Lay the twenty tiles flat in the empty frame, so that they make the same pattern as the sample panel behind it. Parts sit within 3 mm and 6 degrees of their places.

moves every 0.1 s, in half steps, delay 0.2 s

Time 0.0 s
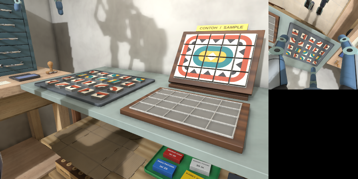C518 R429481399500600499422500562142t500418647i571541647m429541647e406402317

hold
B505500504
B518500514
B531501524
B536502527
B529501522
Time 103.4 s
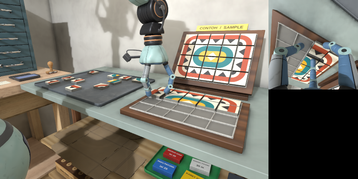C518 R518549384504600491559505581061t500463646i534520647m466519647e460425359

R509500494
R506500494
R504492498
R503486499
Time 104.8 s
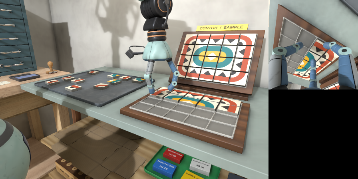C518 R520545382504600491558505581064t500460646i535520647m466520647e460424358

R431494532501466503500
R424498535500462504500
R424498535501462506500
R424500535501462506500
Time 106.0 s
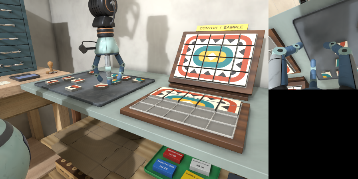C518 R475542401503600496483505598064t500459646i535520647m465520647e437413360

R424506535502462504500
R424510535502462504500
R425512534502462504500
R426514532503462502500
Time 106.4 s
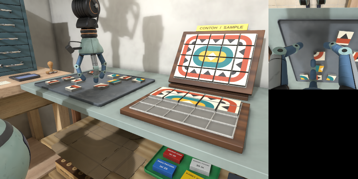C518 R458543408501600497455503589064t500459646i535520647m465520647e431412361

R432516531502466501500
R441518527502470501500
R456516522503478502500
R471512513501486503500
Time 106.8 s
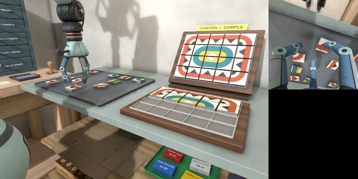C518 R442546415501600499432502574064t500459646i535520647m465520647e426413366

R481510507501492503500
R492506505502496501500
hold
hold
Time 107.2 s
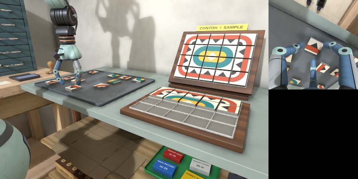C518 R435549418500600500424500565064t500459646i535520647m465520647e425414369

hold
hold
R499512497
R499522497
R501524498
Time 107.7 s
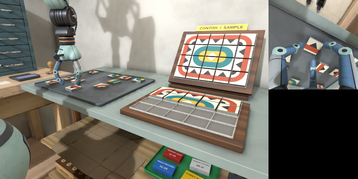C518 R435549419500600500423500564064t500459646i535520647m465520647e425414369

R501524498t500506500i495497500m505497500
R501520498t500512500i490494500m510494500
R500512500i490494500m510494500
R500506500t500512500i500500499m500501500
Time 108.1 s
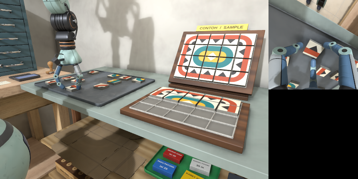C518 R435554418500600500423500564063t500460646i534520647m466520647e426417373

Rt500503499i493497498m507497498
Rt500510496i482490494m518491493
Rt500516492i472484488m528484487
Rt500519492i470484487m530484486
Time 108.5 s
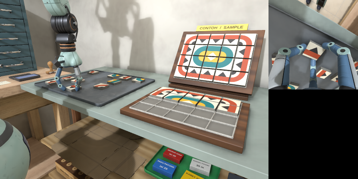C518 R435555418500600500423500564052t500471647i532518647m469518647e426417374

Rt500518492i471485487
hold
Ri472486488
hold
hold
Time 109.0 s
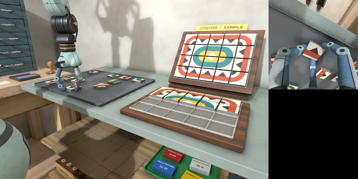C518 R434555418499600500423499564048t500472645i530516646m470516646e426417374

R500496500
R502488501
R504470498t500517493i471487487m529486487
R511454493498504499500
R529450480498510499500
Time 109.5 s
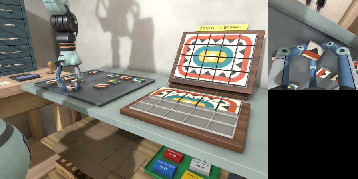C518 R435554418500600500423500564048t500472645i530516646m470516646e426417373

R550458468500516500500
R569470456500524500500
R583480445500530500500
R590490442500532500500
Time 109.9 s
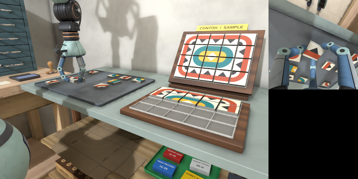C518 R443544413500600500430500571048t500472645i530516646m470516646e426412364

R592498442498532499500i470487487m530487486
R592500442498532499500
R591500441498532499500
R591500441498532499500
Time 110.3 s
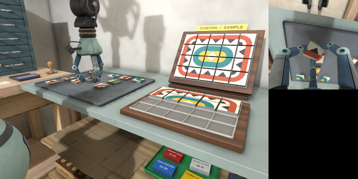C518 R462542401499600500448500586048t500472645i530517646m470516646e431410357

R591502441498532499500
R592502442499532497500
R592500442499534497500
R592498442498532499500
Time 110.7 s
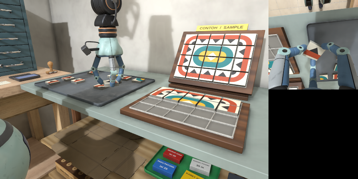C518 R482542389499600500470500595048t500472645i530517646m470516646e438411354

R592500442498532499500i469488487m530488486
R591502443499532497500
R592500442498532499500
R591500441498532499500
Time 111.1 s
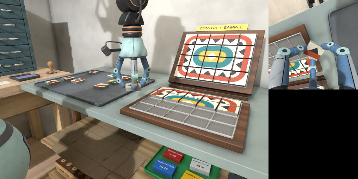C518 R499542378499600500491500600048t500472645i530517646m470516646e448414351

R591500441499532497500
R590502442501532498500
R590502442500532500500
R592506442498532499500
